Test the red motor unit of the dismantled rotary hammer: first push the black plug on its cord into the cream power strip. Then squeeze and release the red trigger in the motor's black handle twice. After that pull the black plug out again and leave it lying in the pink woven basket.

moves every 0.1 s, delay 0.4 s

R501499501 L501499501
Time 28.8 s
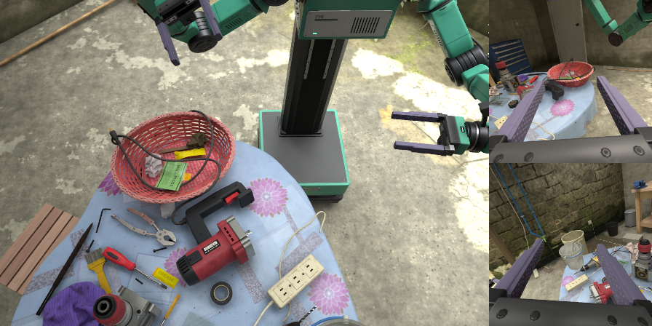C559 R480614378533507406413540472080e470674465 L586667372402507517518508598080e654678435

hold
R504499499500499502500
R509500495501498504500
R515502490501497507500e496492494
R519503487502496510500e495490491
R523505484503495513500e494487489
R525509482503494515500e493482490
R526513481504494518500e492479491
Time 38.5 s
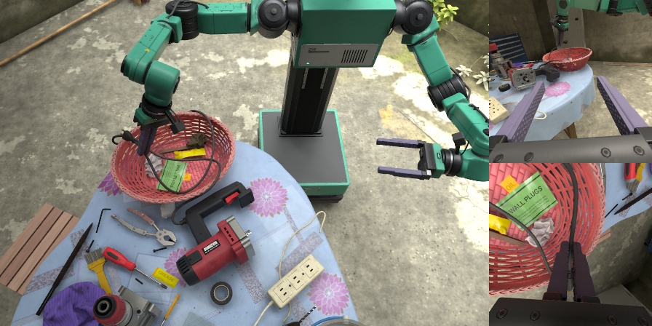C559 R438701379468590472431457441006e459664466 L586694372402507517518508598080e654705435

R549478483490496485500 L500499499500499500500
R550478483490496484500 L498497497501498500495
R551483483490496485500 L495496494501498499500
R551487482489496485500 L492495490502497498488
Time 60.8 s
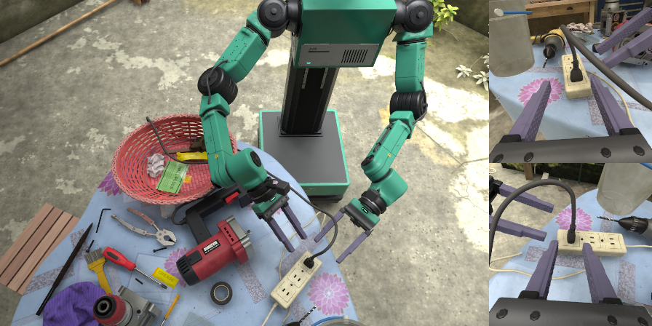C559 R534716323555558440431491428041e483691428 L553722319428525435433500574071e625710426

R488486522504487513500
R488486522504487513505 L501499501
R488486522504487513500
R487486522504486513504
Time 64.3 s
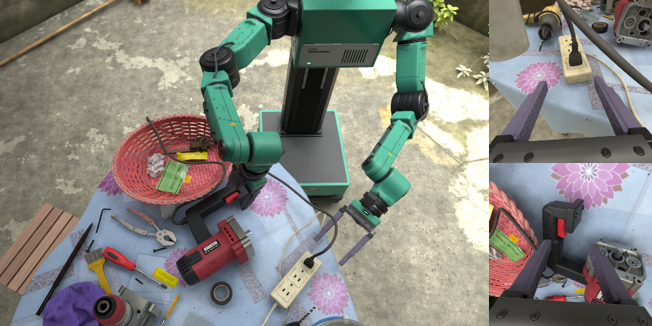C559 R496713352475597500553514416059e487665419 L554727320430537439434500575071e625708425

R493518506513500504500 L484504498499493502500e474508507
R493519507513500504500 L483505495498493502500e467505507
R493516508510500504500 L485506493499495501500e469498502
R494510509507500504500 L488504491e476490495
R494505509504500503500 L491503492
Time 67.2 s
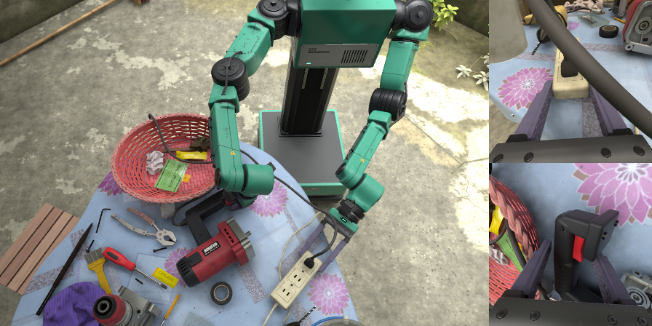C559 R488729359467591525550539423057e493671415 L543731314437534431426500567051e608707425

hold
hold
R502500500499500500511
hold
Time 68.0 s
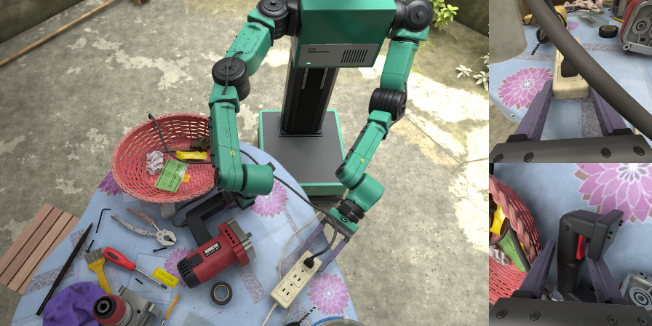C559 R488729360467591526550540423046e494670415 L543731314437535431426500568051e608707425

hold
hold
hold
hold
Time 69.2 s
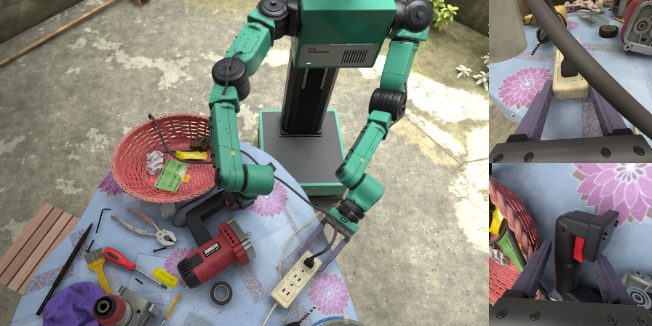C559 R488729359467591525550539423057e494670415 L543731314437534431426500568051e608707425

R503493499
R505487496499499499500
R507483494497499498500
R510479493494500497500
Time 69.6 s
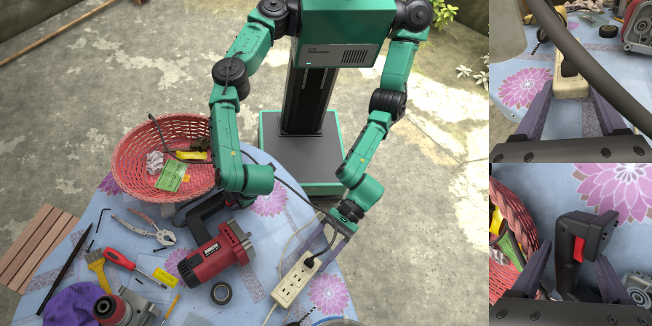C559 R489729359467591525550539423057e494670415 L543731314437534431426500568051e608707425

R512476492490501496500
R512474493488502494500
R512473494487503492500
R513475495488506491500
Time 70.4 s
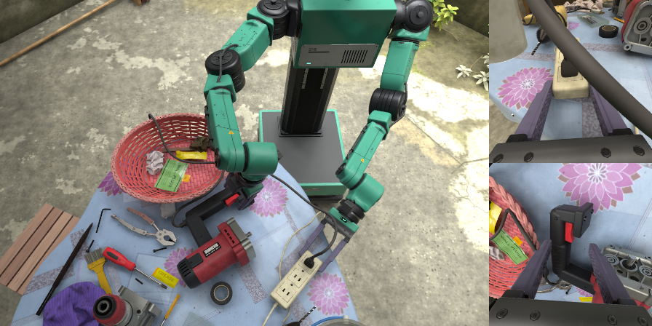C559 R495714353477597508551519416057e489665418 L543731314437534431426500568051e608707425

R519494497497513487500
R518494497497513487500
R518494497497513487496
R519494497497512487500
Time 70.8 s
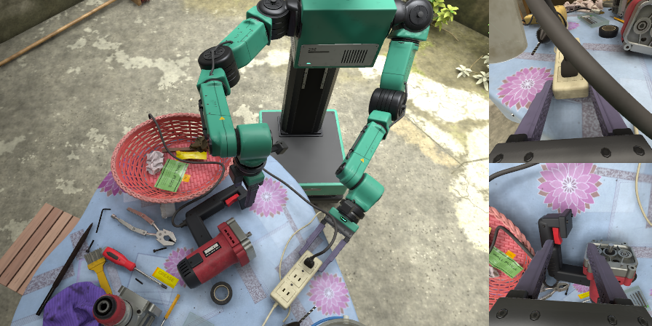C559 R501707351493600499540502408052e486665420 L543731314437535431426500568051e608707425

R519494496497512487500
R518495496497513487500
R518496494497513487497
R517500490497513487500
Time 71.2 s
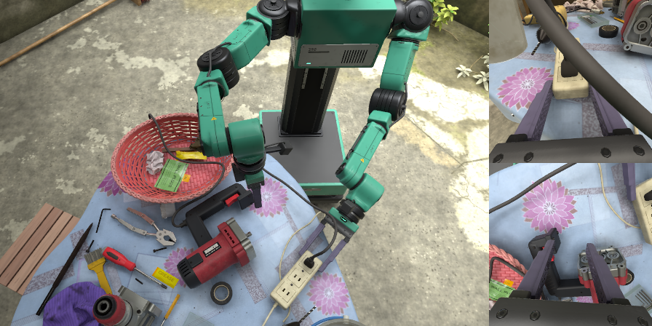C559 R509705349512599494520492402048e485666420 L543731314437535431426500568051e608707425

R516505486497513487500
R516508482496513487500
R517510480496513487500
R516510480496513487500
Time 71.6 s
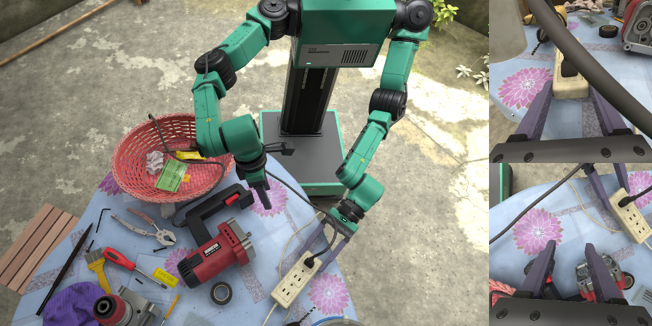C559 R517704347529595486499485401045e483670422 L543731314437535431426500568051e608707425

R515510480496512487496
R515510480496512487500
R515510480497513487495
R515510480497513488500
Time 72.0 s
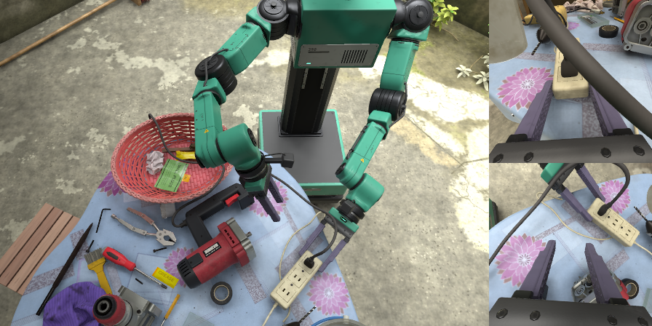C559 R523707339542587475477483404045e484675422 L543731314437535431426500568051e608707425

R515510481496513488500
R514509481496513488500
R513508482496512489500
R510506486497509491500
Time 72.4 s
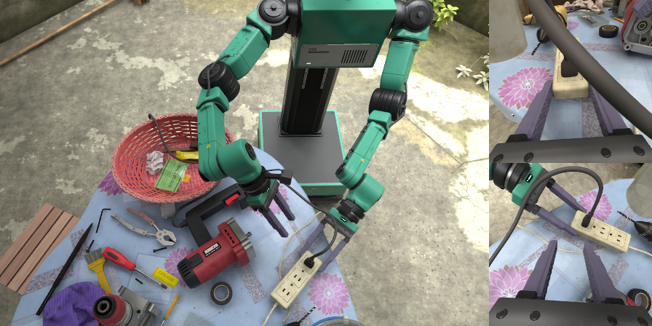C559 R529712329552576462456486411040e485681422 L543731314437535431426500568051e608707425

R507504492498505494500
R504501497
R502500500499501500500
hold
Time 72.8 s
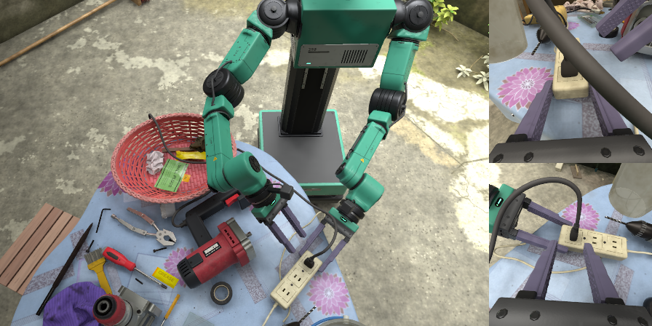C559 R535716321556565449438492422040e488687422 L543731314437535431426500568051e608707425

hold
R503502499500500500497 L501499502500500500500
R506506496500500500494 L501500502
R510510493501501500500 L501501502501500499500
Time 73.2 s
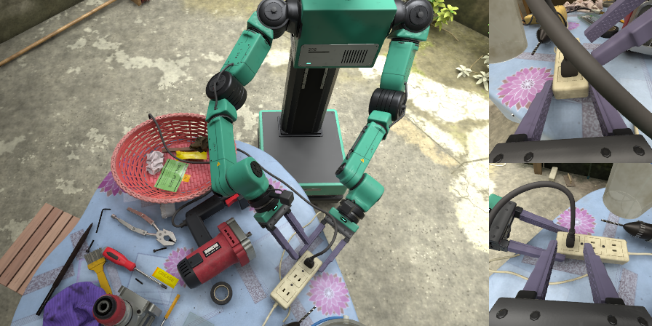C559 R537717318557561445434494425040e490689422 L543731314437534431426500568051e608707425

R511513492 L501503502
R512512492 L501504501
R510510492 L501506501502500498500
R507507493 L501506501
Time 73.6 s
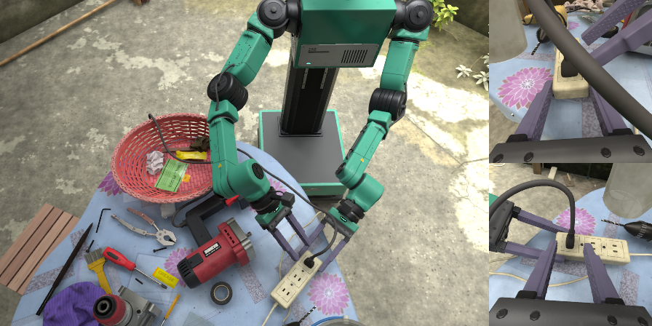C559 R538719317557561445434494425037e491689421 L543731314437534431426500567051e608707425

R505505496 L501507501
R503503498
L501507501503500497500
hold
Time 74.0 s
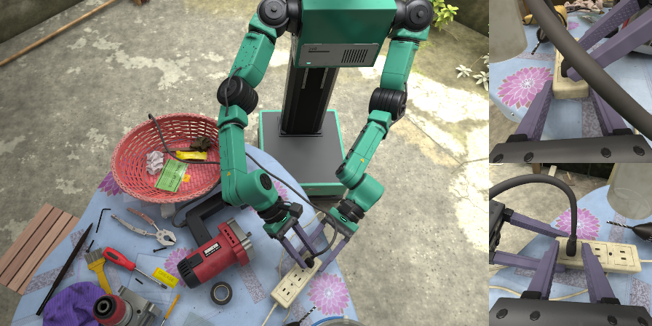C559 R542724313557561445434494425034e498690418 L543731314437534431426500567051e607707425

R500499501500500500497
hold
hold
R500500500500500500469
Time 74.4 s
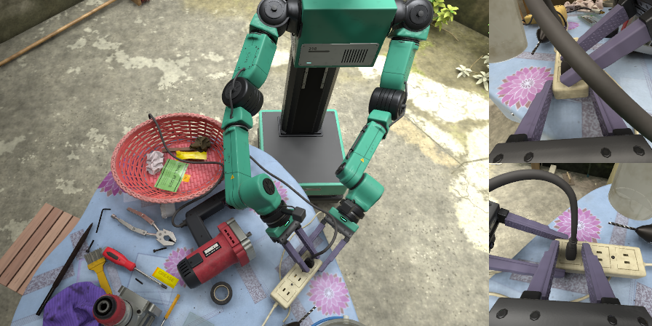C559 R544726312557561445434494425034e501689416 L543731314437535431426500567051e607706425

hold
hold
hold
hold
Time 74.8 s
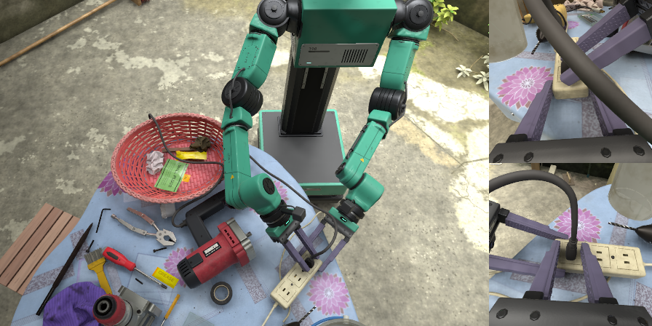C559 R543726312557561445434494425031e500689417 L543731314437535431426500567051e607706425

R501497501
R501494501
R501489501
R501484501 L501507501502500498500
R502476501
R503469502 L502508502
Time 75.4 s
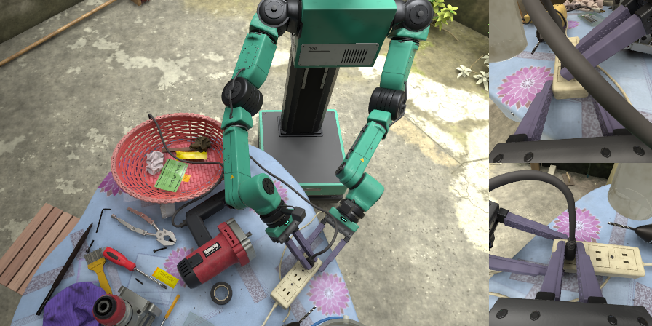C559 R543726312557561445434494426015e500689417 L543731314437535431426500567051e607706425

R502469502
R501482501
R501490500
hold
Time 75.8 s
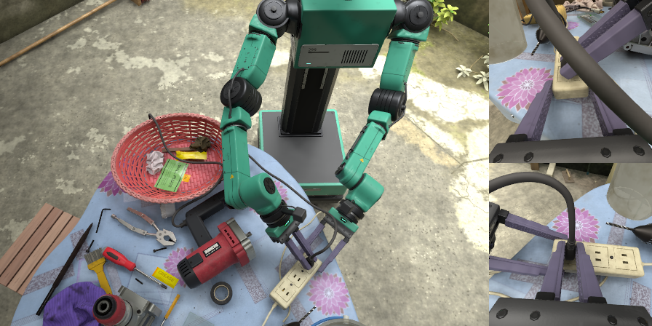C559 R543723312556563445434494426015e500688416 L543731314437535431426500568051e607707425

hold
hold
hold
hold
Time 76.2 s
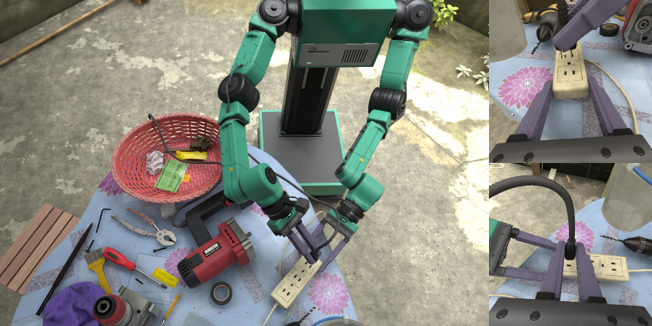C559 R544714312557561445434494425015e498685416 L543731314437536431426500567051e607706425

R500501500
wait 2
R501500500
hold
R500499501
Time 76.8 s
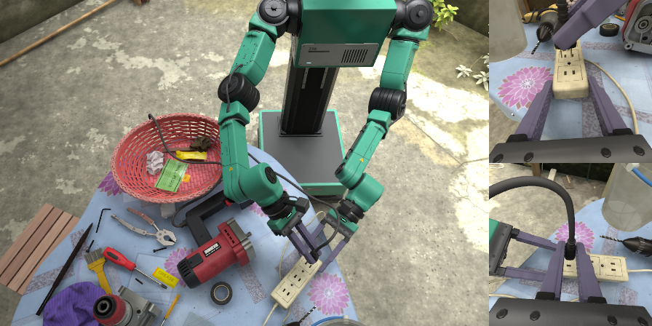C559 R544714312557561445434494425015e498685416 L543731314437536431426500567051e607706425

R498494502501501500500 L501505502501500499500
R495488504501503501500 L501502502500500500500
R490479509502505503500 L501499502500500501500
R484473515503506504500 L501497502499501501521
R477474522505507504500 L501496502
R471480528506509505500
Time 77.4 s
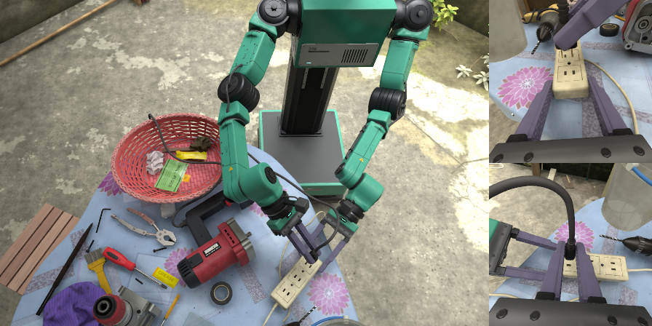C559 R543713312556561445433495426015e496684416 L543731314437536431426500567051e607706425

R466485533506510506500 L503495505
R464489536507510506500 L506494509
R463491537508510505500 L511493514e502514513
R462491536508511505500 L516490517e501517518
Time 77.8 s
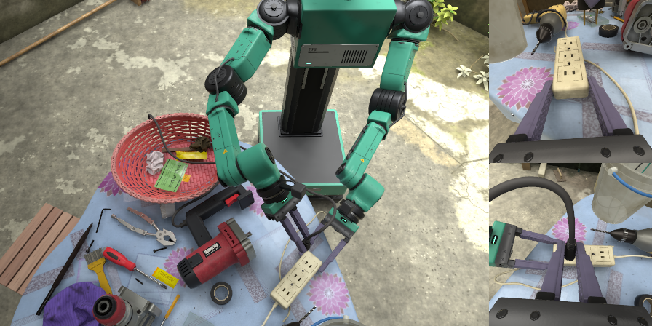C559 R536704318548566442427494432015e488680420 L543731314436535431427500568051e608707425

R462491537508511506500 L520487520e504518518
R462492537507510506500 L522484520500502500500e509515515
R463495536507510505500 L523481520501504499500e508511512
R464499536508511504500 L524479520501505499500e510507508
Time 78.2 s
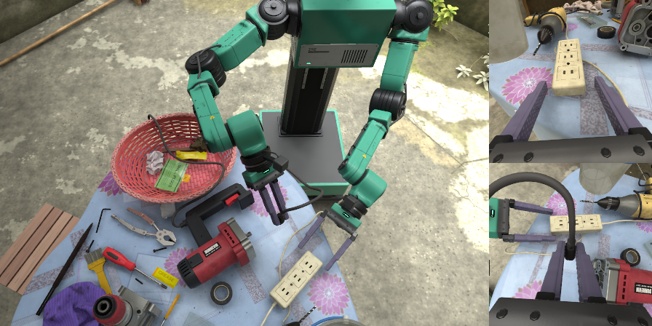C559 R521699332533575442418493443015e475676430 L546729317436534431426500568072e609711429

R463502537509511504500 L525478520501506499500e515505505
R463504538509511504500 L525478519501506500500
R462505538509511503500 L524478518501506500500
R462505538509510503500 L522480517501506499500
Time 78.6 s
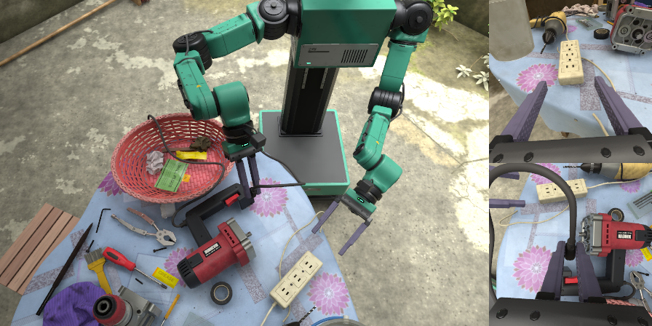C559 R505696347518582446410491456015e466671442 L554722326435535433428500569072e612718436

R463505538509510503500 L517485514500505499500
R465507536509510503500 L511490509500503500500
R470514529507508503500 L505495505
R476522521505505502500 L502498502500501500500
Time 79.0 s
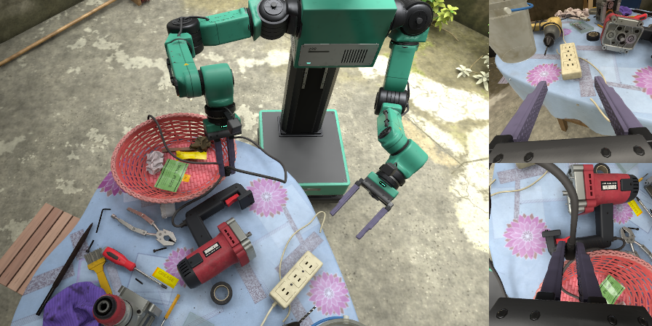C559 R489698363506588454405491471015e461668455 L565713333430536438434500575072e618720438

R483529513
R488531508501501500500 L501499500
R492525505
R496515503
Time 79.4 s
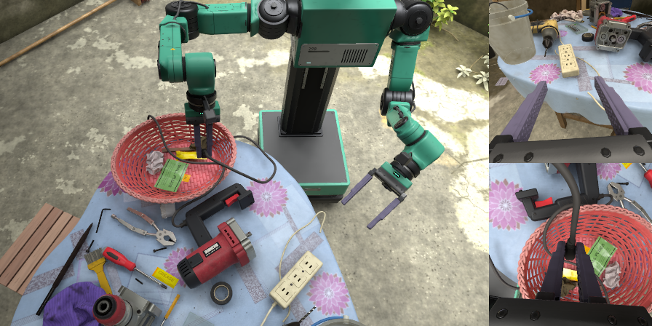C559 R474702377496593464402489483015e459664467 L570709337428537441437500578072e622720438

R499506502
hold
hold
R501499501
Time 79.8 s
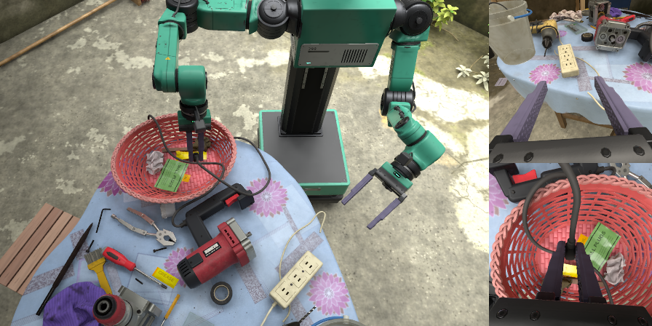C559 R468715381495594467402489485015e459663472 L570709337428537442437500578072e622720438

hold
hold
L501500500
R501498501
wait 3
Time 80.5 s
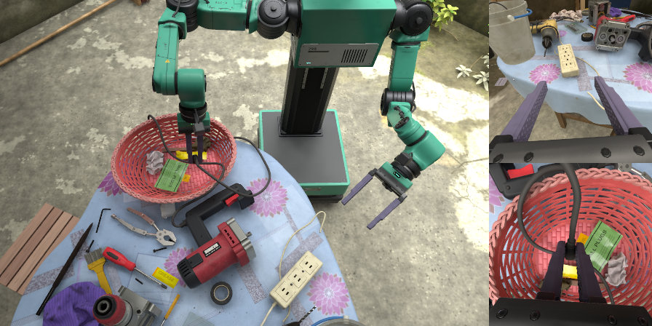C559 R467716381495594466402489485015e459663473 L570709337428537442437500578072e622720438

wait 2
R501504498
R501510495
R500515493499500500500
R499516492
R500516495
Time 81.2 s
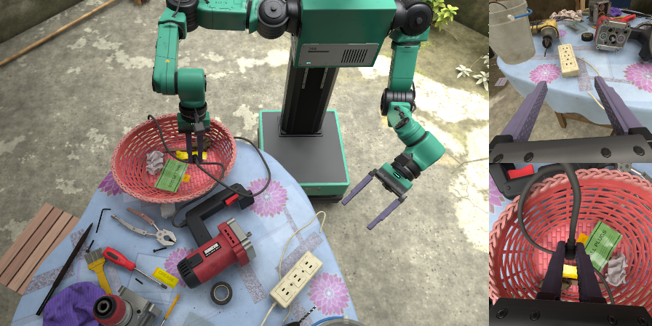C559 R467716381495594466402489485015e459663473 L570709337428537442437500578072e622720438

R501514498
R501510499
R501507500
R501504501
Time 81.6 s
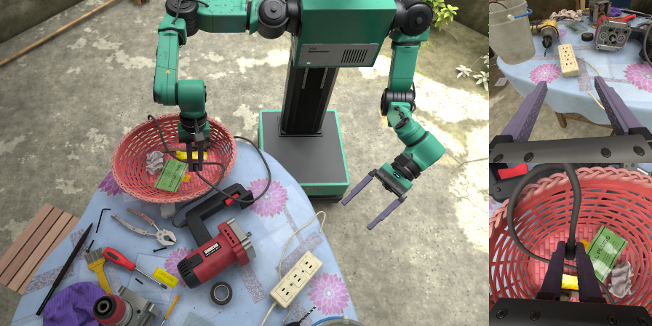C559 R467723378495594466402489485015e459664470 L570709337428537442437500578072e622720438

R501500501500500501515
hold
hold
hold
